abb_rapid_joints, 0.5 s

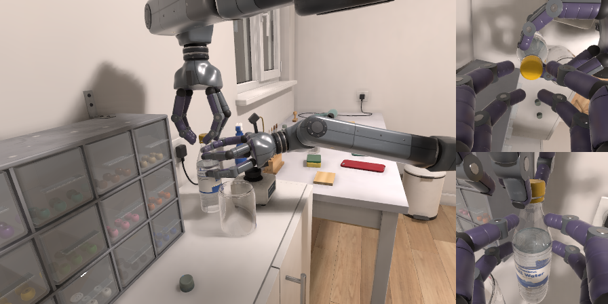R joints 3 4 -21 103 33 -25 63, 756 -3 155, 83 55 -14, 55 -83 0, 32, tips 22 -25 175, 22 26 175, -22 36 175, -22 -36 175. L joints 87 9 -82 43 -101 95 -135, 755 19 227, -1 8 -100, -98 -21 0, 42, tips 23 28 176, 22 -34 176, -22 -18 175, -22 18 175. Torso joints 689. Camera 408 547 390, 44 -84 -32, -89 -44 -7
T_ROB_R: MoveAbsJ [3.0,4.0,-20.7,103.2,32.9,-25.4,62.7], vmax, fine, tool0;
T_ROB_R: g_MoveTo 31.9;
T_ROB_R: Set_thumb [22.2,-25.4,174.6];
T_ROB_R: Set_index [22.1,25.7,174.7];
T_ROB_R: Set_middle [-22.1,35.6,175.4];
T_ROB_R: Set_ring [-22.1,-35.6,174.8];
T_ROB_L: MoveAbsJ [86.5,9.3,-82.1,42.6,-101.0,95.4,-135.1], vmax, fine, tool0;
T_ROB_L: g_MoveTo 42.1;
T_ROB_L: Set_thumb [23.4,27.5,176.1];
T_ROB_L: Set_index [22.1,-33.8,176.3];
T_ROB_L: Set_middle [-22.1,-18.1,174.8];
T_ROB_L: Set_ring [-22.1,18.0,175.1];
Set_torso [689.0];

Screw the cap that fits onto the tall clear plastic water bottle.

T_ROB_R: MoveAbsJ [2.7,3.3,-20.4,103.3,32.0,-25.4,62.9], vmax, fine, tool0;
T_ROB_R: g_MoveTo 17.4;
T_ROB_R: Set_thumb [22.1,-10.0,168.6];
T_ROB_R: Set_index [22.1,2.5,166.0];
T_ROB_R: Set_middle [-22.1,1.1,163.5];
T_ROB_R: Set_ring [-22.1,-1.5,162.6];
T_ROB_L: MoveAbsJ [87.5,9.6,-81.8,43.3,-100.7,96.4,-134.8], vmax, fine, tool0;
T_ROB_L: g_MoveTo 52.5;
T_ROB_L: Set_thumb [22.0,36.2,176.0];
T_ROB_L: Set_index [22.1,-35.6,176.2];
T_ROB_L: Set_middle [-22.1,-34.5,176.1];
T_ROB_L: Set_ring [-22.1,34.8,176.2];
